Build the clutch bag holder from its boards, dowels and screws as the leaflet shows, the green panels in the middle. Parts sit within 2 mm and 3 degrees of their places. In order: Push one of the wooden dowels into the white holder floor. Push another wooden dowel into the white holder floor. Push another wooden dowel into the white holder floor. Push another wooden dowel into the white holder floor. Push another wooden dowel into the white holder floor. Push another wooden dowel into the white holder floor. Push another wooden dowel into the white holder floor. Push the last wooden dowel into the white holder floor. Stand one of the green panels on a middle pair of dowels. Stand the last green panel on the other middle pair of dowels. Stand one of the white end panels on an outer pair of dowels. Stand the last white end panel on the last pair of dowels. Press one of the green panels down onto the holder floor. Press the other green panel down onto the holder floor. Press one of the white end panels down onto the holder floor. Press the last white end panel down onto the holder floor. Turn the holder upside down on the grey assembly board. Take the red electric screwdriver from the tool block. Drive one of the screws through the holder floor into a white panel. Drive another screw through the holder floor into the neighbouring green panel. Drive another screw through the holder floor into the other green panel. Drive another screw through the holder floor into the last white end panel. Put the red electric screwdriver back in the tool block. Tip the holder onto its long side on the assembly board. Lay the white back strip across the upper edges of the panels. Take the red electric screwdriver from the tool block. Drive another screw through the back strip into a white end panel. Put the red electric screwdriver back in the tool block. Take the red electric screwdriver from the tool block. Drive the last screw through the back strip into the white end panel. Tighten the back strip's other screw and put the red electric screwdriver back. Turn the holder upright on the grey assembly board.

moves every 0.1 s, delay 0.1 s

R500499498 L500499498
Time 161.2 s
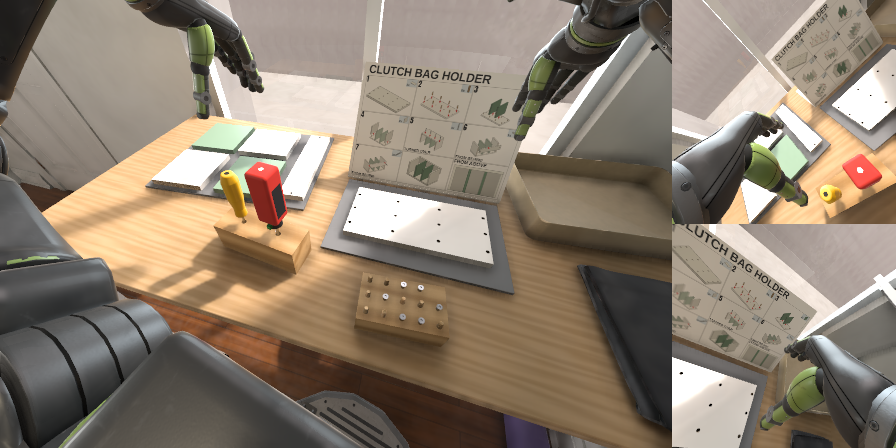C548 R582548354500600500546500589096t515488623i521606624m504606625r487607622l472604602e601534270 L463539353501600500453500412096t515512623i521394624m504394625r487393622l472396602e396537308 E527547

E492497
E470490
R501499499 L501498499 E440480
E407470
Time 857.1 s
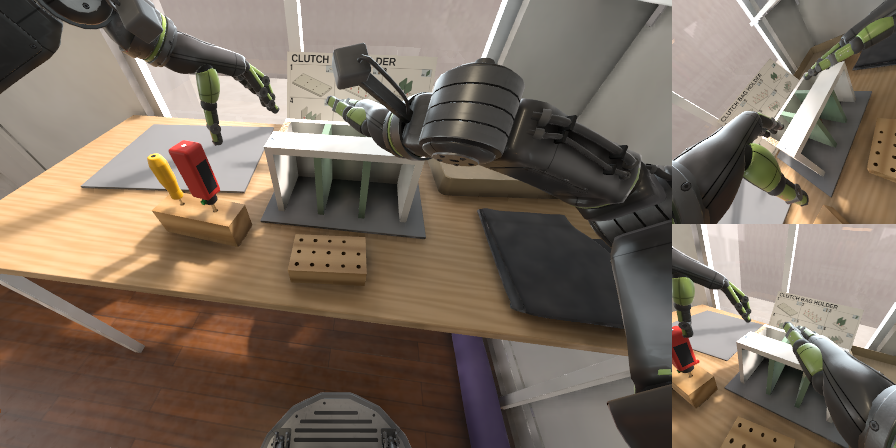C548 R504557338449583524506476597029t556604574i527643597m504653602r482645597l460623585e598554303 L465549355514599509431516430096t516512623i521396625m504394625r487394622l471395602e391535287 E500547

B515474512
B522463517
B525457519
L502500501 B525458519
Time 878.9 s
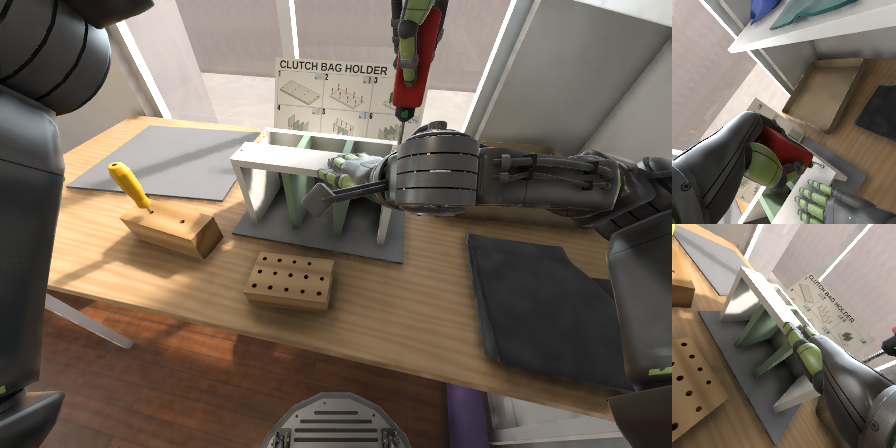C547 R510576328494598520470479593029t556604574i527642597m505654601r483644598l460623585e596552305 L529527347500600500437500423033t529477623i521426626m504433625r487438620l472413610e449508301 E500547

Rr500497503 L500511503
Ri500498502r500498502 L501512503
Ri500498503m500471523
Rr500498503 Lt493456480i500530491m500510496
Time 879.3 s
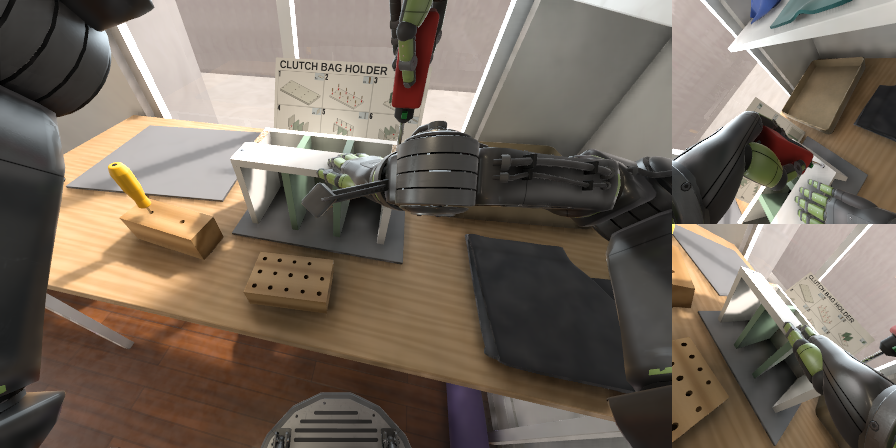C547 R510576328494598520470479593029t556604574i527642597m505654601r483645597l460623585e596552305 L529527347501600500437500423033t529477623i521426626m504433625r487438620l472413610e449509302 E500547

L501512502
Ri499497504r500498503
Ri499498503r500498502 L501511501
Ri500498503r500499501 L502511501
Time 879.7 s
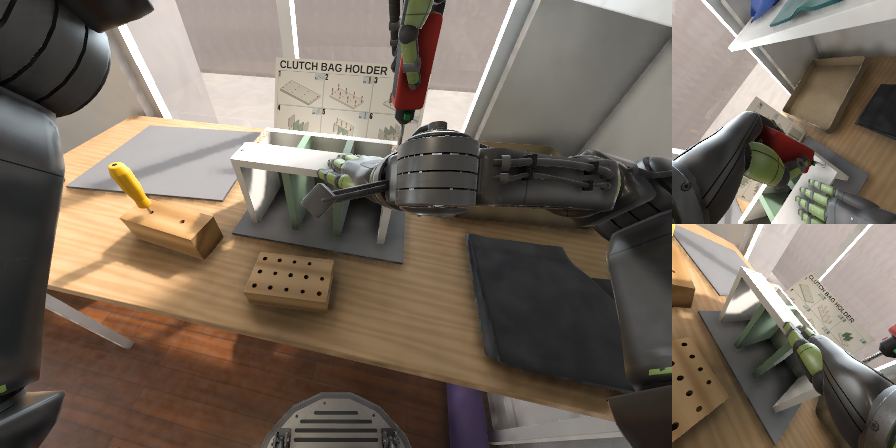C547 R510576328494598520470479593030t556604574i526643597m504654601r482645598l460623585e596552305 L528528348500600501437501422029t537475622i519426625m504436624r487438620l472413610e448509302 E500547

Ri500498502 L502511501
Ri500498502r500498502
hold
hold
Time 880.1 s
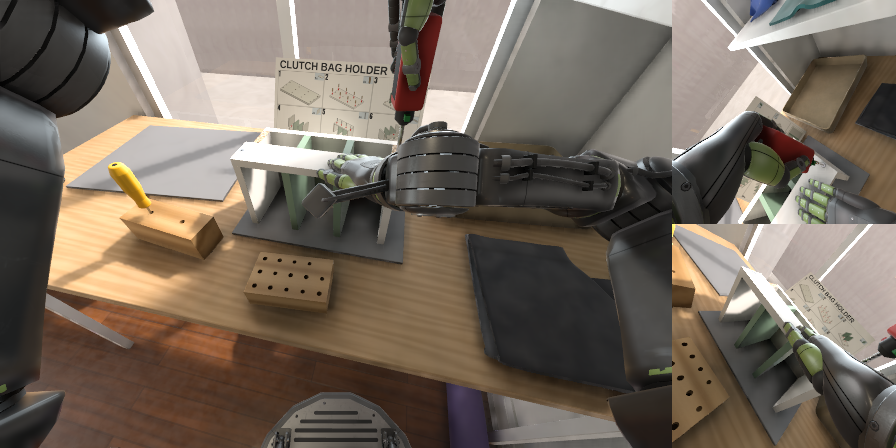C547 R510576328494598520470479593030t556604574i526643597m504654601r482645597l460623585e596552305 L528528348500600501437500422028t538475622i519426625m504436624r487438620l472413610e448509302 E500547

Rm500470523
hold
hold
Rr500498502
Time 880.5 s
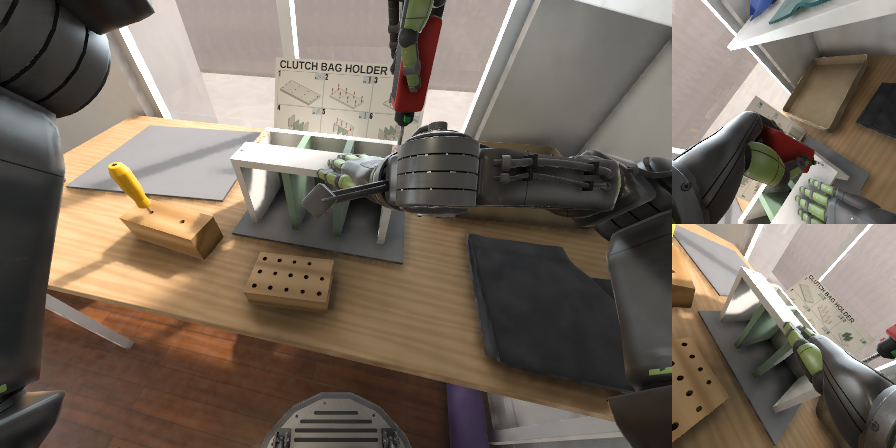C547 R510576328494598520470479593030t556604574i526643597m504654601r482645597l460623585e596552305 L528528348499600501438500422027t539474621i518426625m504437623r487438620l472413610e448509302 E500547

hold
L503508500
Ri501499502 L504508498
L504509497t482460483i502529491
Rm501471523 L505509496
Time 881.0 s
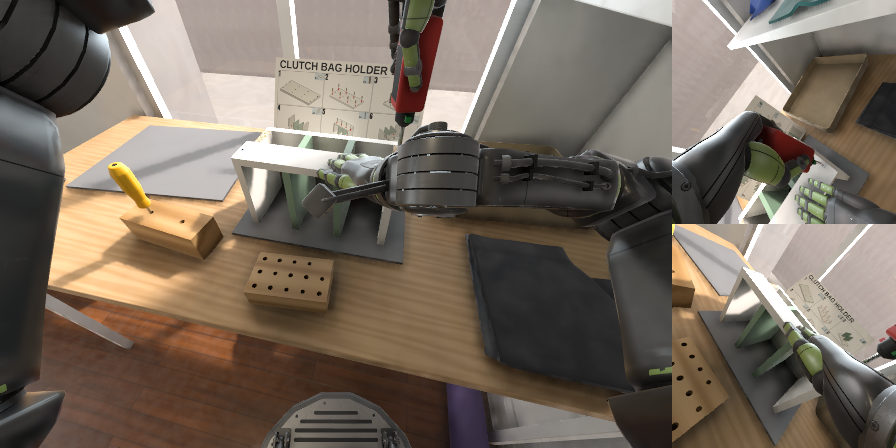C547 R510576328494598520470479593030t556604574i527644597m504654601r482645597l460623585e596552305 L528528347499600501438500422027t539474621i517426625m504437623r487438620l472413610e448509302 E500547

Ri500496504 L505510496499506499500
Ri500495505r501498502
Ri500496503
Ri501499500
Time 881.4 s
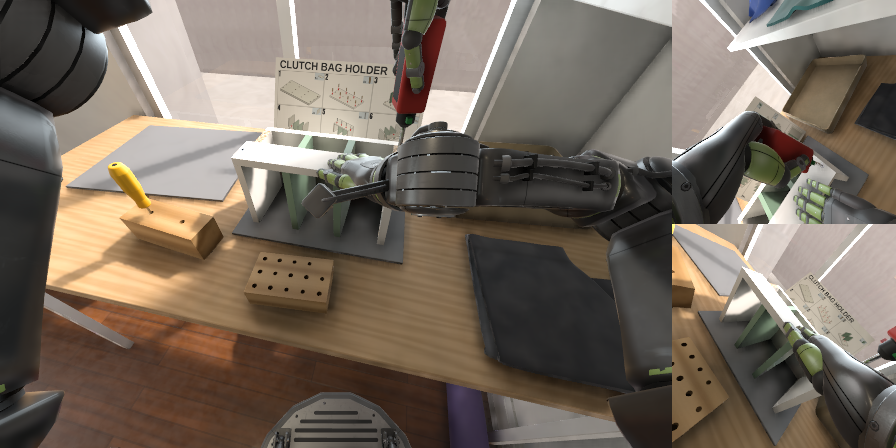C547 R510576328494598520470479593030t556604574i527643598m504654601r482644598l460623585e596552305 L529528346500600502437501422027t538474621i516426625m503437623r487438620l472413610e448509302 E500547

Ri501499501r501498503
Ri500498502 Lt482460483
Rm501471523r500498502
Ri500498502r500498502
Ri500498503
L503509499498503500500t481461484
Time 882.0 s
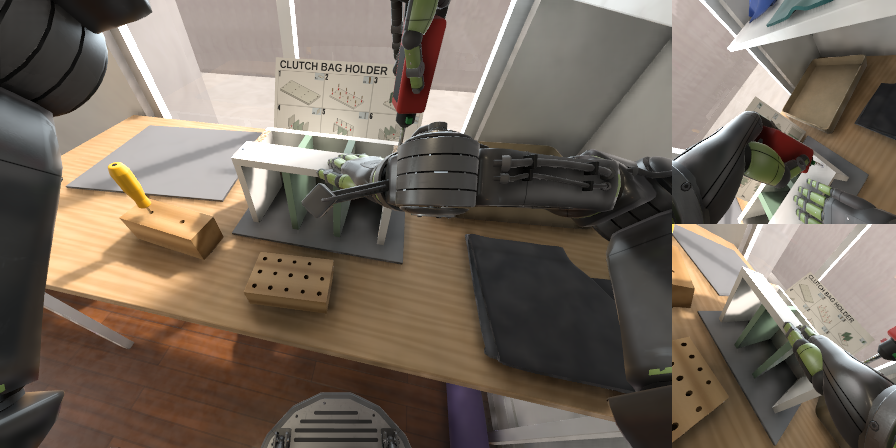C547 R510576328494598520470479593030t556604574i527643597m504654601r482645597l460623585e596552305 L529528346500600502437501422027t538474622i516426625m503436623r487438620l472413610e448509302 E500547

L504504497498495500500t480464486i504527492m501505497
Ri500498502 L504500496499489499500t480466488i504526493m501505498e504491493
L503499497499493499500t481468489i504525494
L501499499499499499500t483468489
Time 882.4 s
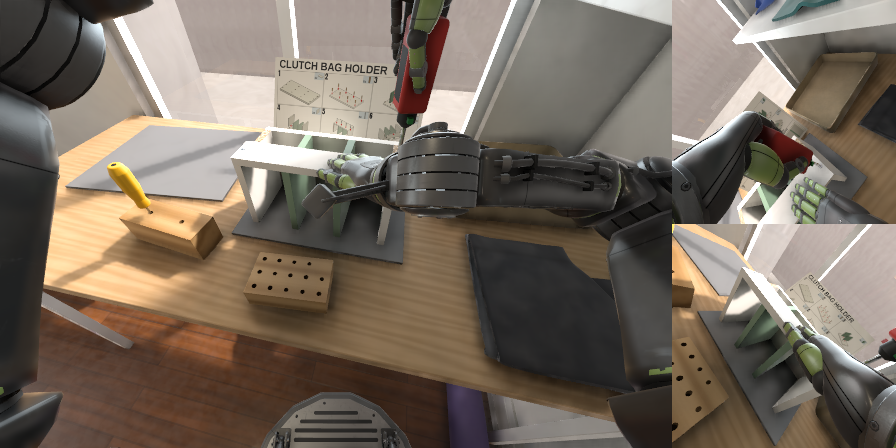C548 R510576328493598521470478593030t556604574i527643597m505654601r483645597l460623585e596552305 L530528345499600501448500414030t533475623i517426625m503434624r487438620l472413610e450505299 E500547

L501499500t485468489i504524494
L501498499t485469489m501506498l500498499
L501496499
Ri499499502 L500493499i503523494
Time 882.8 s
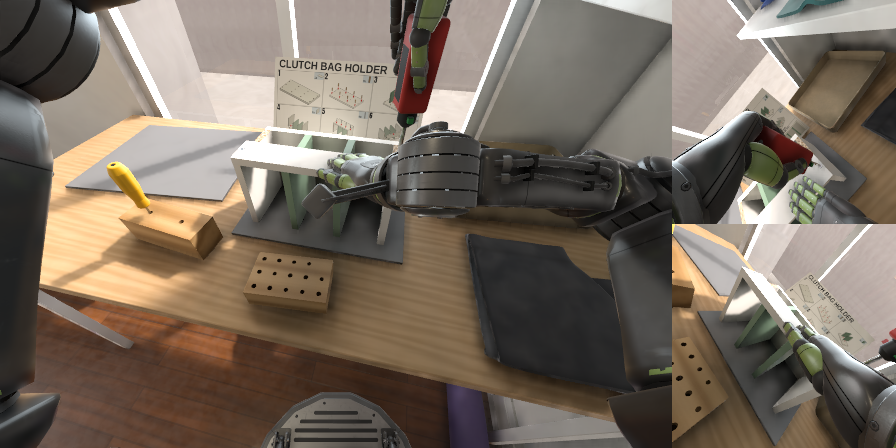C548 R510576328493598521470478593030t556604574i527643597m505654601r483645597l460623585e596552305 L530528345498600501449500414031t532476623i518425626m503434624r487438620l472414610e451505298 E500547

L500484499
L498474500t486470490
Ri499499501 L488464502t489470489m501506497
L475471505500502499500t498468489i500522495r501503499
